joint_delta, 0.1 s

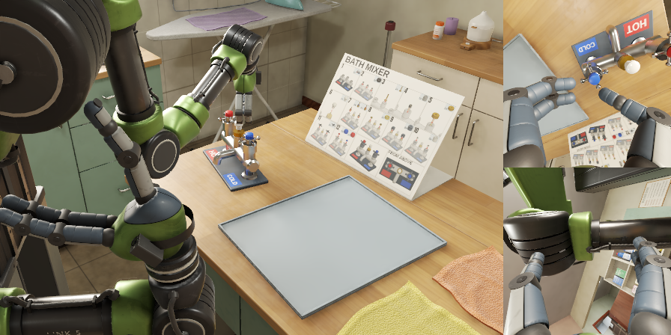R joints 2 -44 135 0 95 0, 77 -219 1404, -72 3 69, -69 2 -72, 126, tips 0 -75 146, 12 74 147, -12 74 147. L joints 47 1 118 -20 -85 -151, 339 552 1057, 0 -2 -100, 16 99 -2, 30, tips 0 24 129, 12 -23 130, -12 -23 130. Torso joints 783. Base. Camera 220 -660 1666, 10 84 -53, 99 -11 0

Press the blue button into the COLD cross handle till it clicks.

R501500500500500501500i500500500m500500500 L492428624497446487499t500500500i500500500m500499500 B500500500
